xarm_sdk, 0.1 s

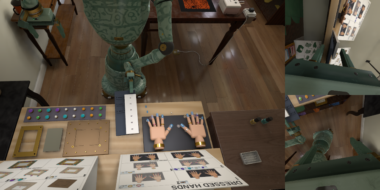R 369 -295 1134, -6 1 -100, 1 -100 -1, 110. L 498 76 792, 100 3 0, 0 0 100, 52. Base. Camera 984 74 1682, -47 7 -88, 5 100 5
right.set_servo_cartesian([369.4, -295.3, 1133.6, -179.3, 3.3, 0.7])
right.set_gripper_position(850)
left.set_servo_cartesian([498.2, 75.6, 791.8, 90.2, 0.1, 91.8])
left.set_gripper_position(400)
base.move(0.0, 0.0, 0.0)

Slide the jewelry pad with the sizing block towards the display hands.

right.set_servo_cartesian([369.5, -295.3, 1133.5, -179.3, 3.3, 0.7])
left.set_servo_cartesian([471.4, 74.4, 792.2, 89.9, 0.1, 91.7])
base.move(-0.1, 0.0, 0.0)
